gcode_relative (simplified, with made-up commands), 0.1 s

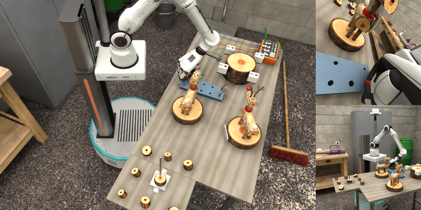R 443 -37 867, -9 12 -99, -82 -58 0, 4, tips 24 47 155, 25 83 158, 9 62 105, -14 57 94, -30 55 85. Base. Camera 244 -1112 2026, 1 60 -80, 100 -2 0

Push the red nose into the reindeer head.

G91 G1 X0.0 Y0.0 Z0.0 A0.0 B0.0 C0.0 S1.3
M100 (thumb) 0.9 2.5 -0.7
M100 (index) 1.0 -2.5 -0.6
M100 (middle) 0.1 -0.2 -3.3
M100 (ring) 0.1 -0.2 -3.1
M100 (little) 0.0 0.0 -2.0
